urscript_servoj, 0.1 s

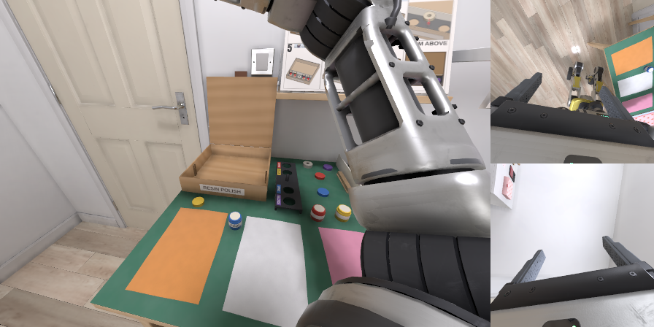R joints 140 27 -110 81 45 13 -28, 503 54 550, 42 88 21, -51 4 86, 110. L joints -10 145 46 86 147 -110 36, 329 234 379, 0 0 -100, 0 -100 0, 110. Torso joints 272. Base. Head -42 30. Camera 107 -60 370, 64 -58 -50, -67 -74 0
servoj([2.4490, 0.4652, -1.9145, 1.4224, 0.7794, 0.2183, -0.4813]) # right
rq_move(0) # right
servoj([-0.1738, 2.5382, 0.8038, 1.4944, 2.5645, -1.9204, 0.6242]) # left
rq_move(0) # left
set_torso([0.272])
set_base([0.000, 0.000, 0.0000])
set_head([-0.7334, 0.5232])

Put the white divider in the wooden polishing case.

servoj([2.3838, 0.5227, -1.8355, 1.4981, 0.9967, -0.0726, -0.2436]) # right
servoj([-0.1743, 2.5387, 0.8037, 1.4936, 2.5643, -1.9208, 0.6238]) # left
